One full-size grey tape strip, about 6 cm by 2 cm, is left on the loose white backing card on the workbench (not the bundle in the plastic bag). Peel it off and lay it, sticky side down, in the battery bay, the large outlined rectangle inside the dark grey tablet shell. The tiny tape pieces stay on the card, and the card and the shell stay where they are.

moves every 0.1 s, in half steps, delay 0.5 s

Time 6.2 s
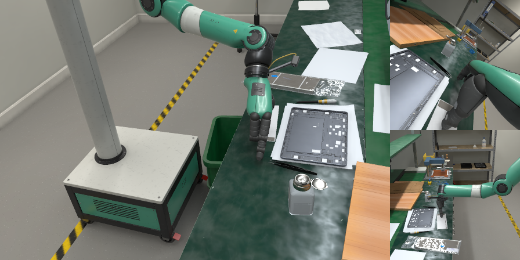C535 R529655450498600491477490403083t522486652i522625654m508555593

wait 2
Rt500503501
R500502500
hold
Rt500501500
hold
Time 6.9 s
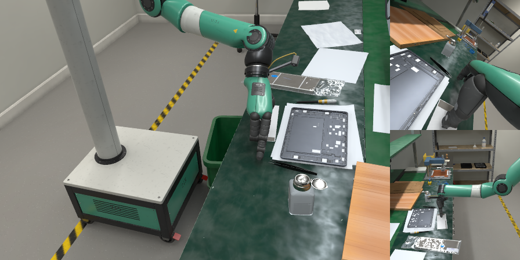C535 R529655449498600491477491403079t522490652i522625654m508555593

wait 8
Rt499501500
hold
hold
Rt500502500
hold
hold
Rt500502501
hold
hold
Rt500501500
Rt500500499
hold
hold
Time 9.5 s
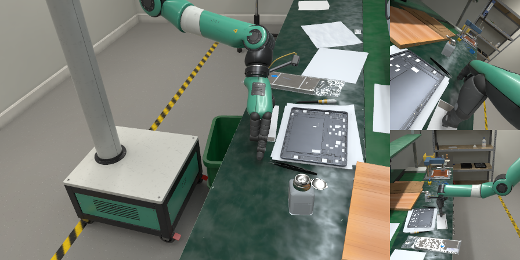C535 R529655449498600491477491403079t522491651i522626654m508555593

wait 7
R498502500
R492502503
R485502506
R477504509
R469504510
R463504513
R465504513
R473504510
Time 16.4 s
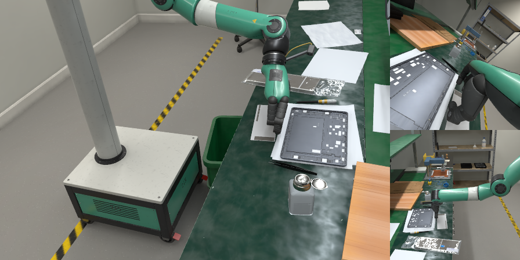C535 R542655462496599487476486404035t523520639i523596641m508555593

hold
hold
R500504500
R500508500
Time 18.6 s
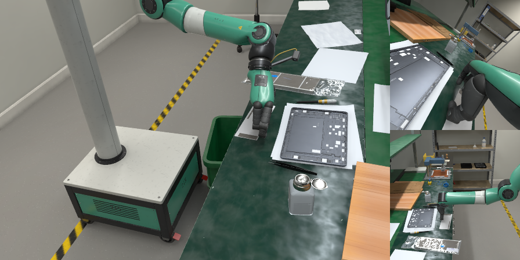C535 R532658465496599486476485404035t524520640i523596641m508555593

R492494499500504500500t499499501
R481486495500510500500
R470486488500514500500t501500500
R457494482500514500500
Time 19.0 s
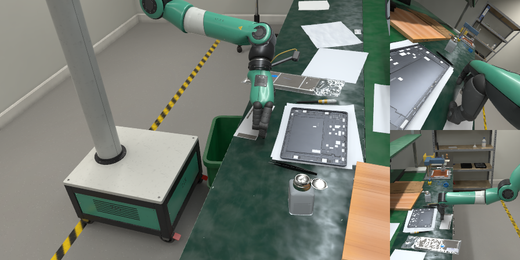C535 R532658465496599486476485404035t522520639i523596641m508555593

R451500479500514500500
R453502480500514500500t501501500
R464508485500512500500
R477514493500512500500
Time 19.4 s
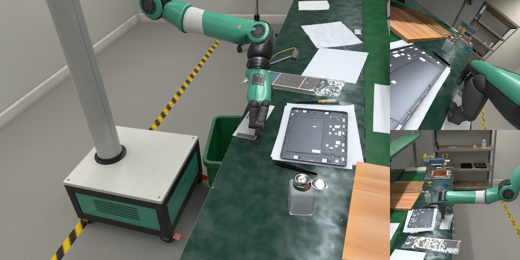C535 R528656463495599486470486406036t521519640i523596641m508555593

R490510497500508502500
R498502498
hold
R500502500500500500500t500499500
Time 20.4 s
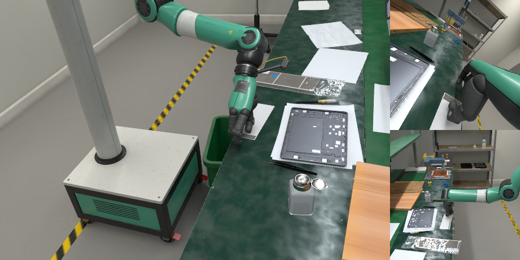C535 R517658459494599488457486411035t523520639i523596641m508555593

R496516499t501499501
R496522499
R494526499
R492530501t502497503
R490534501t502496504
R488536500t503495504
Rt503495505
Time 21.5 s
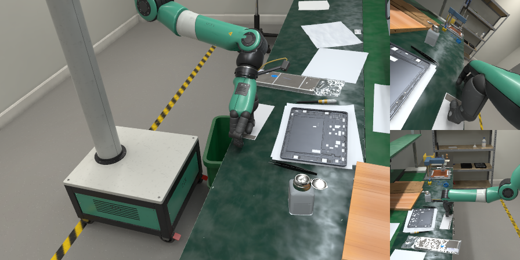C535 R518659458495599489457488410033t521522636i523596641m508555593

hold
hold
hold
R488538502
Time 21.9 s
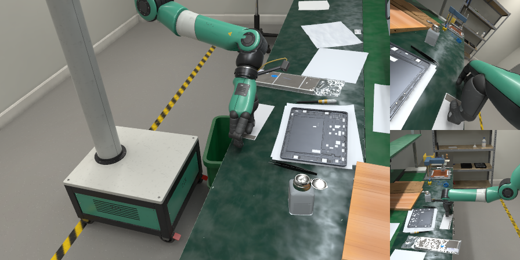C535 R517659458496599490457489410033t522522637i523596641m508555593

R488540500t504496504
R485542496t505496504
R483542496
R483540494t505496504
R483540492t504497504
R481542493
R481542491t503498504
R481542491t503499504
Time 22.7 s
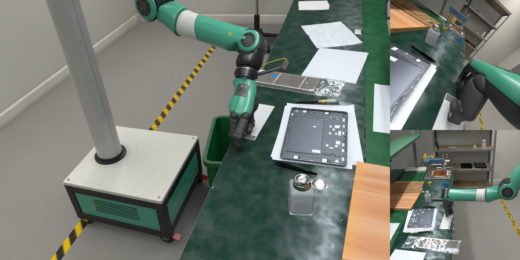C535 R517660458496599490457490410034t521521636i523596641m508555593

Rt503500504
Rt503501503
Rt503502503
hold
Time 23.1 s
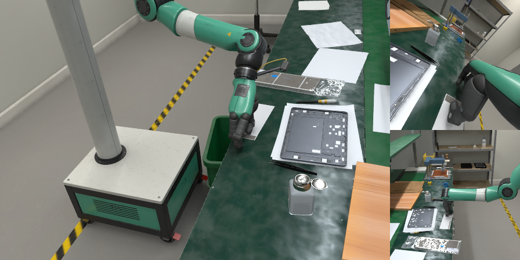C535 R517659457496600491458490410036t521519637i523596641m508555593

Rt503498504
Rt503496505
hold
Rt502494506
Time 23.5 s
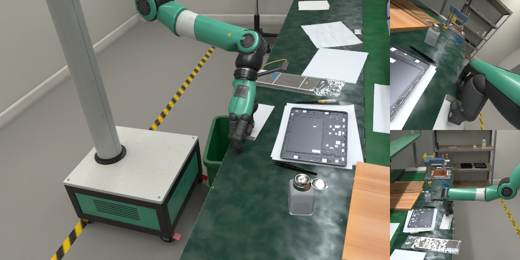C535 R517660456496599491457490410031t521524635i523596641m508555593

R486538504t501493506
R486542502t500493505
R484544502t499493505
Rt499493505
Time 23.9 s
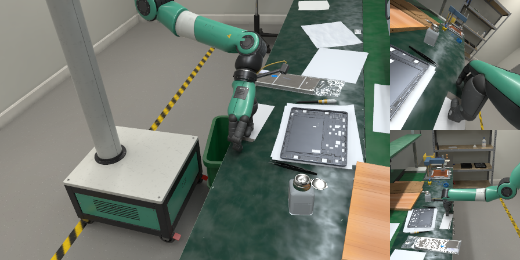C535 R517660455496599490457489410029t521526635i523596641m508555593

hold
Rt499493506
R485542506t499494505
R485532506t498493505
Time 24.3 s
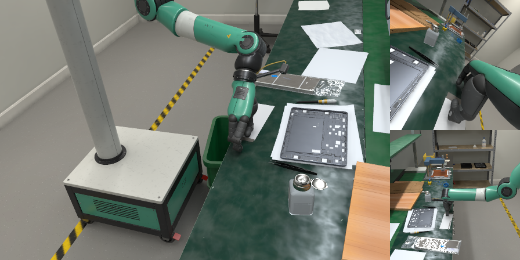C535 R517660455497599490457489410031t520524635i523596641m508555593

R483518508
R487506506
R494498503
R509496491t497494503
R521498475t499495502
R528500468t501496502
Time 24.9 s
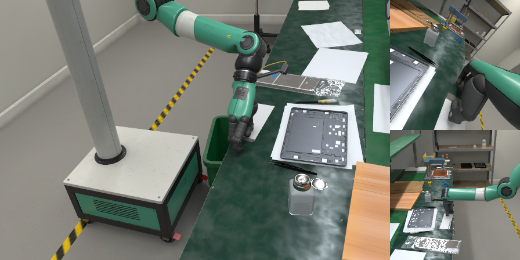C535 R516660455496599490457489410032t521523635i523596641m508555593

R528504470t503499502
R521506477t508501501
R507506493t506501501
Rt508501501
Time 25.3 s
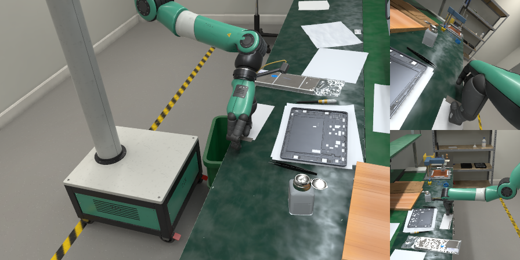C535 R517659453494599488457487411036t517519639i523596641m508555593

Rt508501501
Rt509501500
Rt510501500
R498498500t508500500
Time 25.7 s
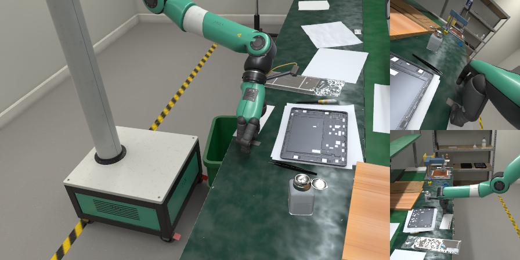C535 R521658448494599489457487411037t515518639i523596641m508555593

R497490505t507499501
R497484505
R502480498t500500501
R510484488t497500500
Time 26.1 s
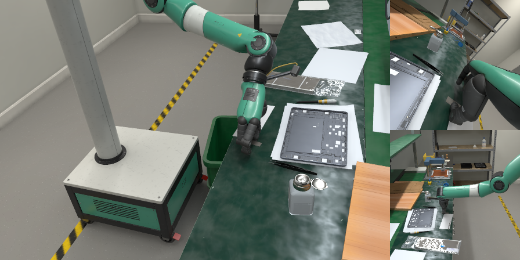C535 R522658448494599489457487410034t520521639i523596641m508555593

R521492479t496500500
R523500479
R518506483
hold
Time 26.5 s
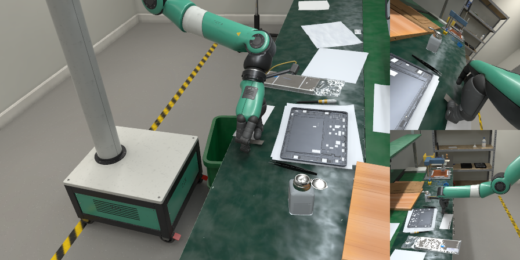C535 R521656449494599488457486411035t527520640i523596641m508555593

R504500497
hold
hold
R500498500504484499500
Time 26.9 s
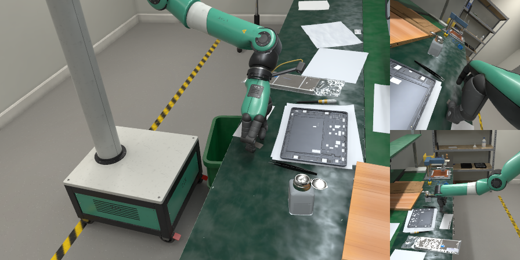C535 R525655445493599488457486411035t523520640i523596641m508555593

R498492500506468499500
R496488501506464499500
R498488500506464499500
R497490505506462499500
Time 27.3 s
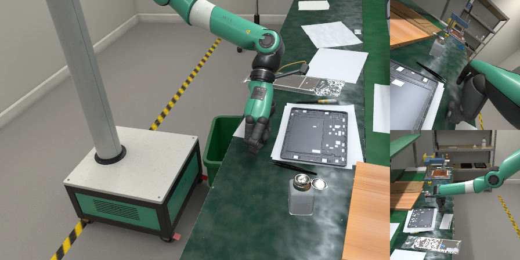C535 R526655444494599487457486411035t523520640i523596641m508555593

R495494511508462499500
R494498515508464499500
R494500515508464499500
R492502515508464499500
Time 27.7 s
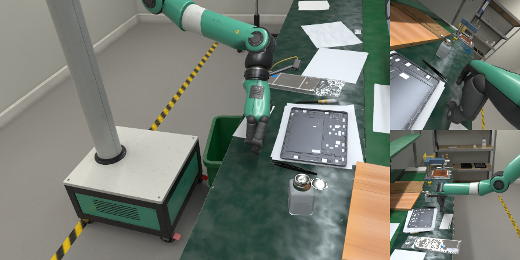C535 R526654444496599491478490403035t523520640i523596641m508555593

R494502515506464499500
R494502517506464499500
R496500515508462499500
R494502513508464499500
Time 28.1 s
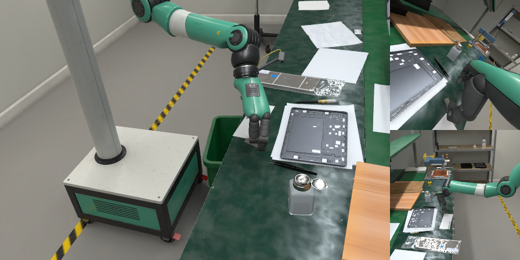C535 R525653447498600496507496400035t523520640i523596641m508555593

R495506511508464499500
R497510506508464499500
R498510502508464499500
R500510500508464499500
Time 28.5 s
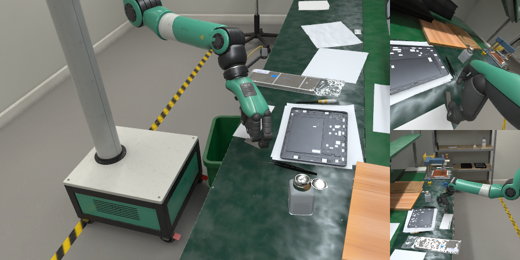C535 R524653451499600500535501406035t523520640i523596641m508555593

R502508500508466499500
R500504498506478499500
hold
hold
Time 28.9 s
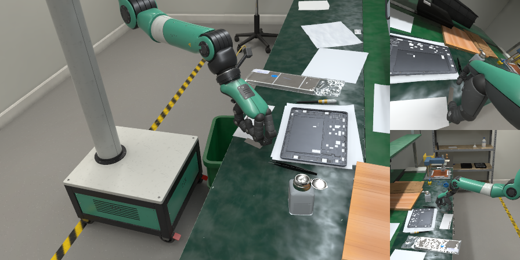C535 R523655453498600506560505420035t523520640i523596641m508555593

R498502502
Rt501502496i501498496
R500504502501502494500t500504499i500496499m500500499
R503506504502504488500t500502496i500498497m500499500
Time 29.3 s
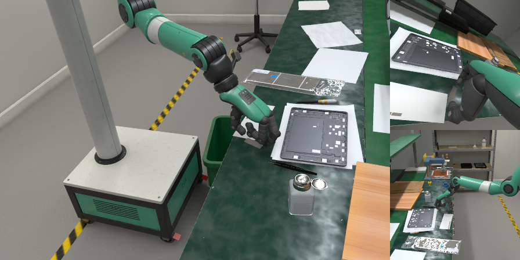C535 R523656453497600510575508434035t523520640i523596641m508555593

R503510504504506485500t500504500i501496500m500500499
R503510504504506485500t500500498i500501498m500500501
R500510502504504485500t500499499i500501499
R498510500504504485500
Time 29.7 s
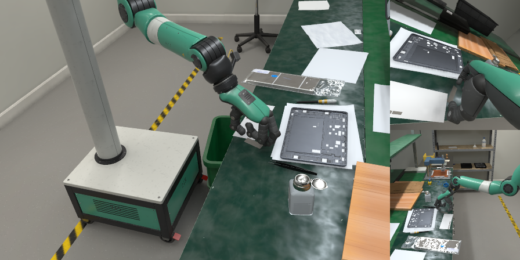C535 R523656453498599510575508434033t524521638i524595639m508555593

R498506498503504490500
R498502500
hold
hold
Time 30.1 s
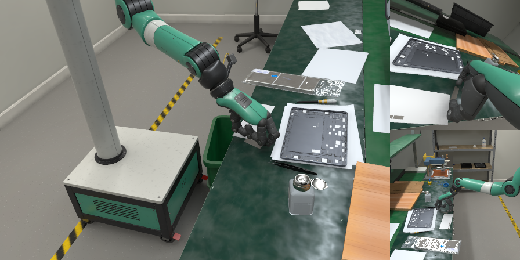C535 R524658454509599513573502431029t524524637i524593638m508554593

R502500500
R504504499
R504506501
R500508502
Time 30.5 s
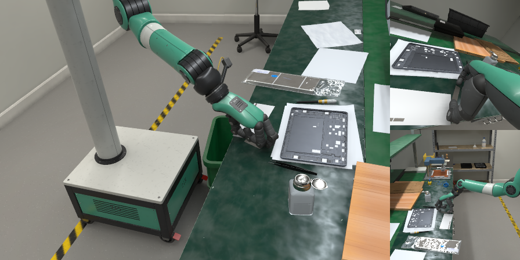C535 R524660454516598514571499430031t524523636i524594637m508554593

hold
hold
hold
R500500502
R500498502t500499501
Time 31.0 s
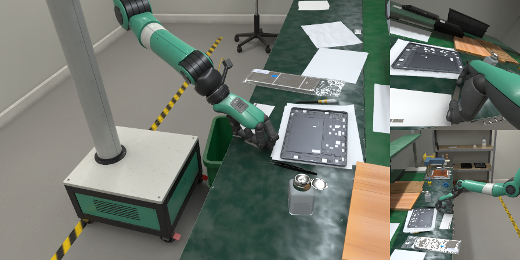C535 R525660454515598514571499430031t523523635i524594637m508554593

R498496502
R498494500
hold
hold
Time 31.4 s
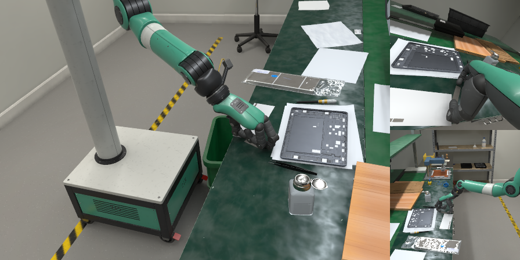C535 R524660454515598514571499430031t524523635i524594637m508554593

R500498500
hold
R500498500t498498504i499503504
R502494500499498506500i499503505
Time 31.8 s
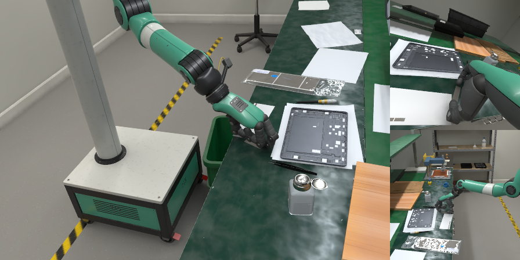C535 R524660454515598514571499430032t524522636i524594637m508554593

R504490499500498512500
R502486498500498512500t499499502
R495488497498498512500
R495492497498498512500t501499501
R500498498500498512500
R500500498t501500500
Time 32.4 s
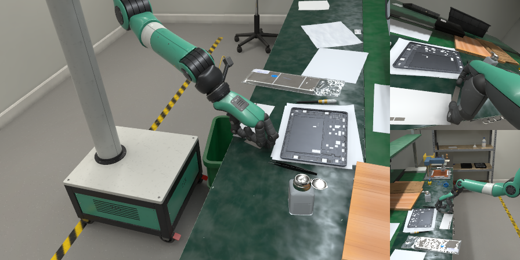C535 R524658454511598514572502431035t522520640i523597642m508554593

hold
hold
hold
R500508502
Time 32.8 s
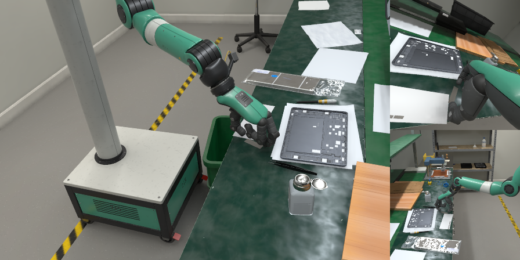C535 R523657454502599513573508432036t522519641i523597642m508554593

R498516502
R496512503
R493504505500498502500
R489504510500496502500
R488504514500496502500
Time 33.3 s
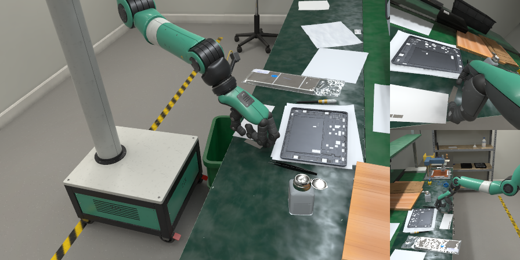C535 R523657453501599513573508432036t523519641i523597642m508554593

R486504514500496502500
R484504514500494500500
R484504514502494500500
R486504514502496502500
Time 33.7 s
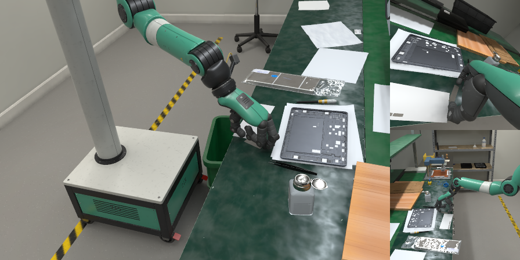C535 R522658454500599513573508433036t523519641i523598642m508554593

R488504512502496502500i500499501
R490504512
R493504507500498502500
hold
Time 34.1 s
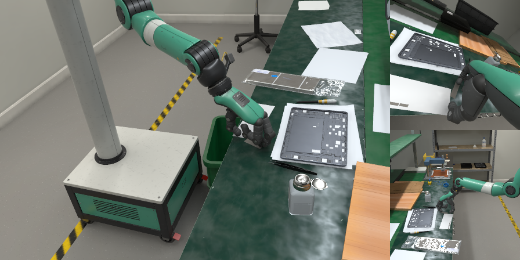C535 R520659457500599512576507435036t523519641i523597642m508554593

hold
R496498503498502500500
R498492502492504497500
R504488497487504496500
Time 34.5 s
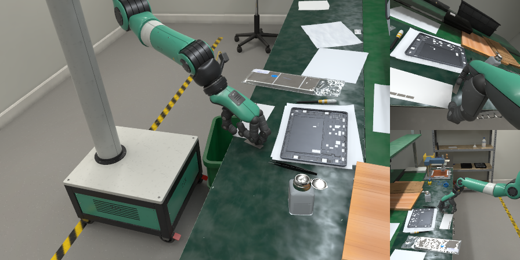C535 R518658459500599512577508437036t523519641i523597643m508554593

R509488491488504498500
R514492486490504497500
R516498486489504495500
R516500484487506496500
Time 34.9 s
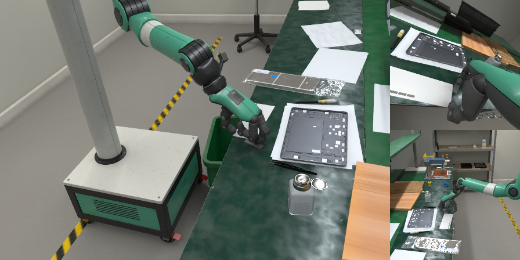C535 R517658459501599510577506436036t523519641i523597643m508554593

R512500486487506496500
R509506491487504496500
R504510497487504496500
hold
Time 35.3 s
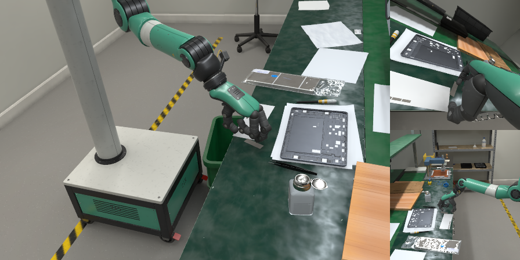C535 R520656456503600501575498434036t523519641i523596643m508554593

hold
hold
R500500500
hold
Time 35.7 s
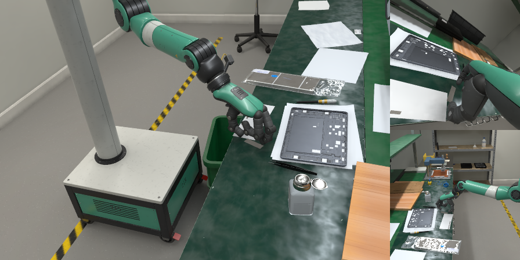C535 R522657453506599492572490432036t523519641i523596643m508554593

R502504498
R502508498
R502508500
R502510500i500500499
R502512498
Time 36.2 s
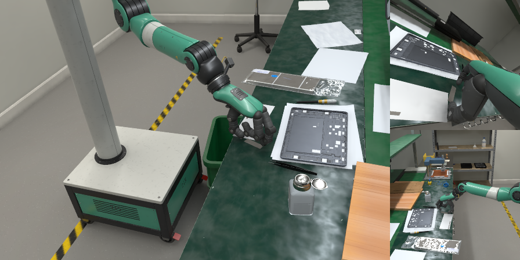C535 R522657453507599490572488431036t523519641i523596643m508554593

R503512495
hold
R504512497
R504512497
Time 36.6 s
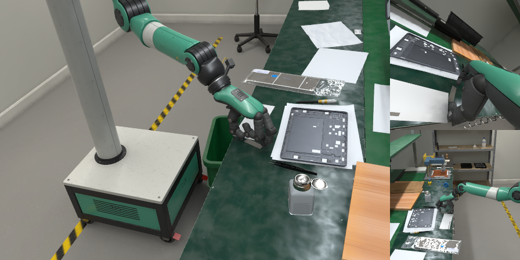C535 R523658453507599490572488431036t522519641i523596643m508554593

hold
hold
hold
R502512500
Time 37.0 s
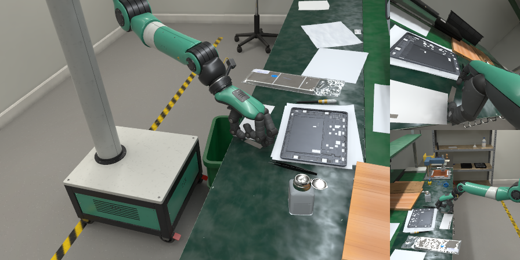C535 R523658452506599490572489431036t523519641i523596642m508554593

R504512499t501500500
R504512499
R504512499
R504512499t501501501
hold
Rt502501501
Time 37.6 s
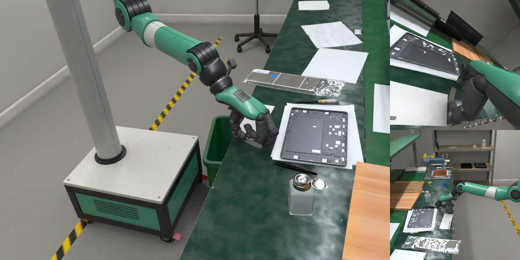C535 R524658452506599490572489431036t522519641i523596642m508554593

hold
hold
R502512500
R504512497
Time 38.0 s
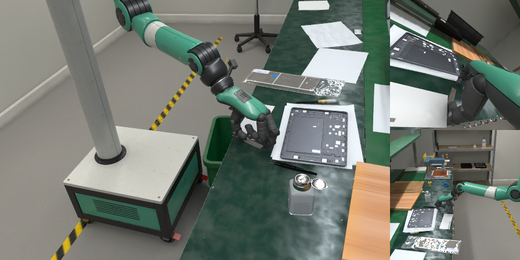C535 R524658452506599490572489431036t522519640i523596642m508554593

R506512497
hold
Rt503503501
hold
Rt503504500
hold
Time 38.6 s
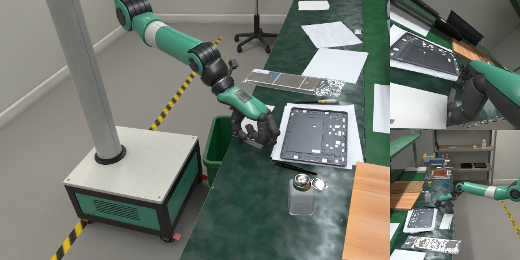C535 R525658451506599490572489431037t522518641i523596642m508554593

Rt503505500
R504514501495500497500
R506514501494500499500t503505500
R506514501494500501500
R504514501494500501500t503506500
R504512501494500499500
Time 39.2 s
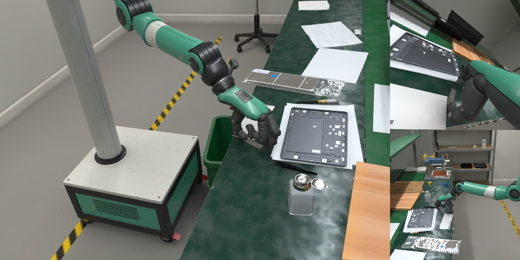C535 R525658451506599490572489431037t523518641i523596642m508554593

hold
hold
R504514499t503506499
R506514497
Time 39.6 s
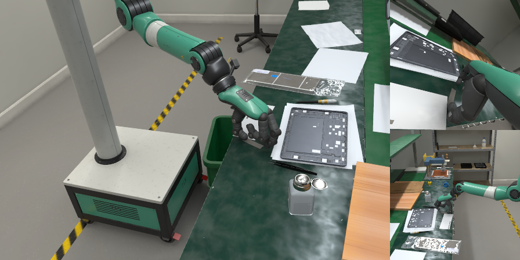C535 R525658451503599488572489432037t522518641i523596642m508554593

Rt504507499
R508512497
Rt503506500
hold
